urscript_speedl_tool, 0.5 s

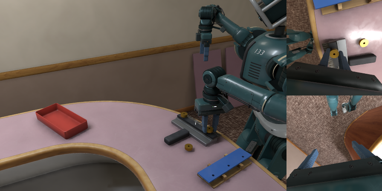R 295 413 1250, 0 100 0, -5 0 -100, 110. L 222 542 776, -1 100 0, -99 -1 -15, 27. Base. Camera 590, -2 45 89, 100 5 0

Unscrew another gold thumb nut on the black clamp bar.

speedl(in_tool([0.000, 0.000, 0.000, 0.00, 0.00, 0.00]), a=5) # right
rq_move(0) # right
speedl(in_tool([0.000, 0.001, 0.000, 0.00, 0.00, -0.12]), a=5) # left
rq_move(158) # left
set_base([0.000, 0.000, 0.000])
